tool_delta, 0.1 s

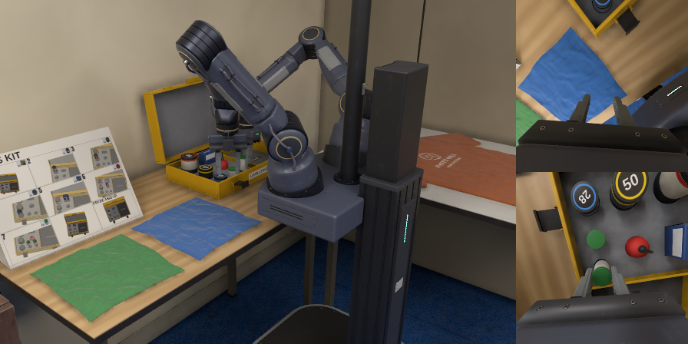R -48 700 1809, -6 100 -6, -72 0 69, 32. L -88 617 1506, 0 100 0, 99 0 11, 43. Base. Camera 778, 0 38 92, 100 0 0

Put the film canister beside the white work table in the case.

R500499501500500500498 L500500500 B500500500
